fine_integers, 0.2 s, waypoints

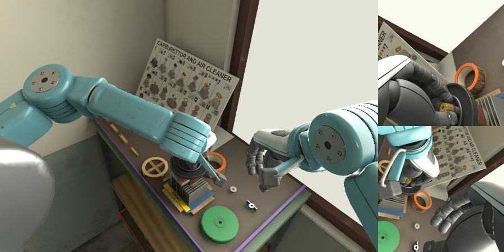R 478 -240 265, 0 0 -100, 76 65 0, 22, tips 15 28 125, 24 65 125, 7 66 126. L 523 -77 165, 4 24 -97, -100 -4 -5, 12, tips 16 -33 124, 24 -60 125, 6 -60 125. Base. Camera 160 -263 620, 67 38 -64, 52 -85 4
47758,-24030,26456,-13049,-28576,27,2231,1504,2806,12479,2400,6517,12535,663,6557,12576,52346,-7747,16503,-21128,20260,2034,1226,1569,-3283,12414,2369,-6022,12544,620,-5996,12531,0,0,0

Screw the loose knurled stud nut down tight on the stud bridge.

47812,-23906,26511,-13049,-28582,25,2274,1519,2814,12481,2402,6511,12537,665,6551,12579,52279,-7635,16502,-18115,22814,1597,0,1769,-5683,11514,2169,-5022,12144,520,-4896,12031,11,16,3
